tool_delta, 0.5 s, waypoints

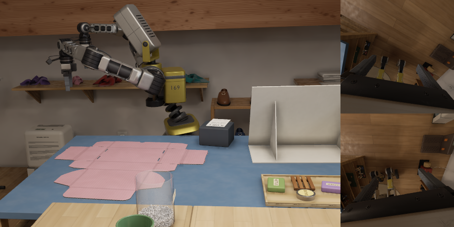R -487 291 2381, 0 100 0, -12 0 99, 110. L -523 357 2066, 0 100 0, -12 0 99, 110. Base. Camera 537, -1 24 97, 100 4 0

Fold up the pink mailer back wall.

R500500500 L500500500500500500500 B613512620
